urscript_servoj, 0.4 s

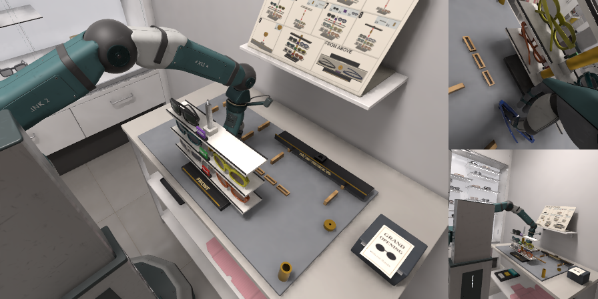R joints 99 64 60 70 155, -38 -605 89, 20 -37 -91, -20 89 -40, 21, tips 15 29 124, 22 65 126, 4 65 125. Torso joints 719. Base. Camera -515 -158 712, 54 -44 -71, -66 -75 -3
servoj([1.7324, 1.1195, 1.0558, 1.2155, 2.7011])
rq_move(198)
set_thumb([0.015, 0.029, 0.124])
set_index([0.022, 0.065, 0.126])
set_middle([0.004, 0.065, 0.125])
set_torso([0.719])
set_base([0.000, 0.000, 0.0000])

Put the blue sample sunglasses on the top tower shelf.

servoj([1.7323, 1.1860, 1.0244, 1.1823, 2.7044])
set_thumb([0.015, 0.028, 0.124])
